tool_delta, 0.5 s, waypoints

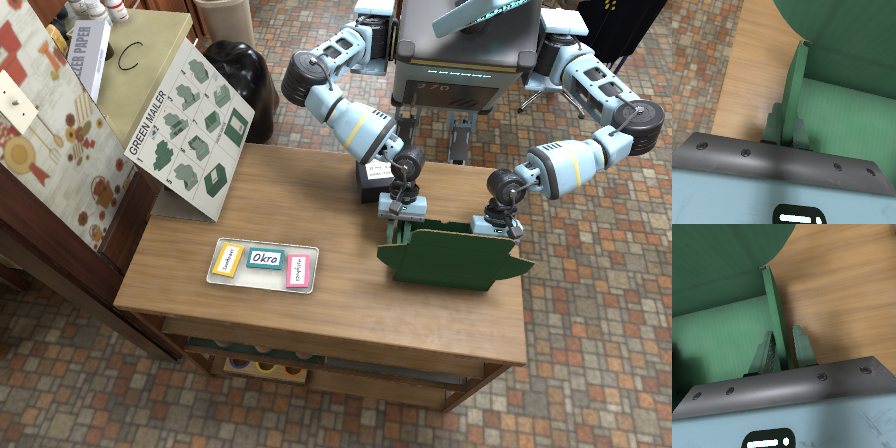R 137 965 527, -7 86 -50, -99 0 13, 26. L 361 996 477, -7 84 -54, -99 0 14, 9. Base. Camera 1879, -1 86 52, 100 2 0

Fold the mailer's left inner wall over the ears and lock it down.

R487485433499495501500 L495495497500500500495 B500500500
